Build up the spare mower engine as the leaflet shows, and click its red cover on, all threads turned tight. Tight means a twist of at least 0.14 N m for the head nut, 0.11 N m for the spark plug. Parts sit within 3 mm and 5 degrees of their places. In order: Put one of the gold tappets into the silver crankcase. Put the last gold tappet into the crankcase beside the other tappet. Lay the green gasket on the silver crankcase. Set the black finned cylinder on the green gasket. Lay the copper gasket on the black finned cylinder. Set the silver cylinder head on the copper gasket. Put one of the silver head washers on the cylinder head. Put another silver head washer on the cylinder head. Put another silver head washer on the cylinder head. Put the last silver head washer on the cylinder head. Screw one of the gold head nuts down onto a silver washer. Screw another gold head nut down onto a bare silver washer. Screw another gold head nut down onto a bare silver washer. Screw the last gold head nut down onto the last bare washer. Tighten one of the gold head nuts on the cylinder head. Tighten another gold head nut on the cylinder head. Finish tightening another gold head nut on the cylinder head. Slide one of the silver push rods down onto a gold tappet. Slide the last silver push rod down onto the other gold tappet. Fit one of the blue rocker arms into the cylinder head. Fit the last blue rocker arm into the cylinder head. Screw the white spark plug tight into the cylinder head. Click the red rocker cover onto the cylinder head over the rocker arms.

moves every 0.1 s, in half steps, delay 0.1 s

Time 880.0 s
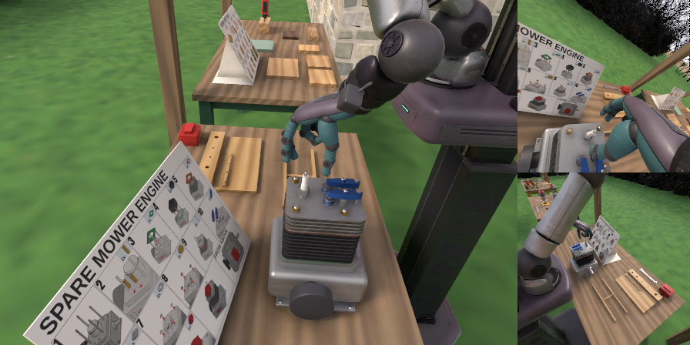C536 R524581380500600500420500561067t515506626i523591627m506586628r490540592l480537575e540482439

Rr498551519l492562517
Rr501527501l497539499
Rr502513497l500516494
Rr501509498l500506497
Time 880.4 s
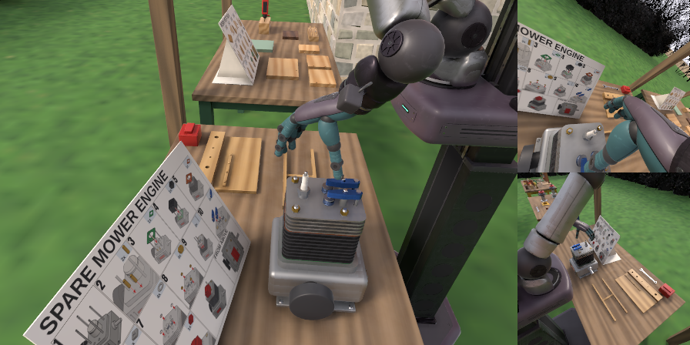C536 R524581380500600500420500561096t515488623i521605624m504605626r486598623l472599605e540482439

hold
hold
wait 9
Re509492494
Re532470479
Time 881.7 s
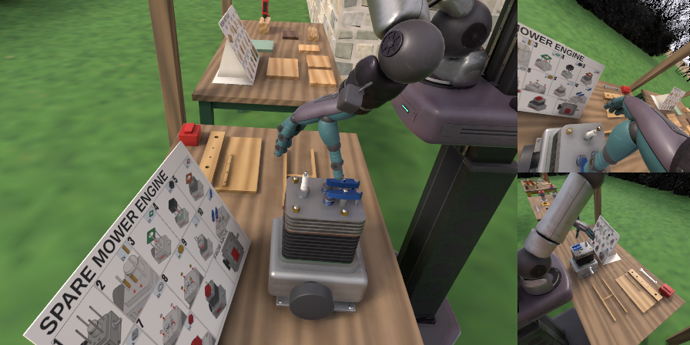C536 R524581380500600500420500561096t515488623i521605624m504606625r488607621l472604602e540482439

Re556450466
R503498502e570440456
R503498502500500500500e575442452
Re575448452
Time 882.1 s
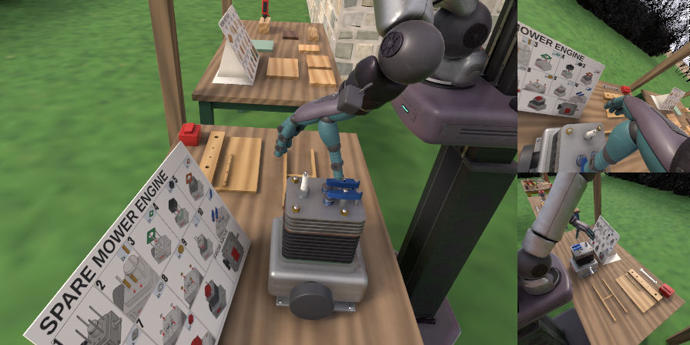C536 R524582380500600500420500561096t515488623i521605624m504606625r488607621l472604602e547476435

Re574456454
R500496503e571464455
Re568470455
Re565474456
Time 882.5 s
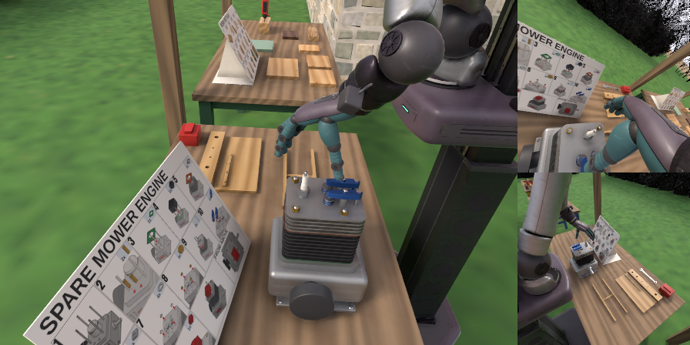C536 R524582380500600500420500561096t515488623i521605624m504606625r488607621l472604602e559469428

Re553482464
hold
hold
hold
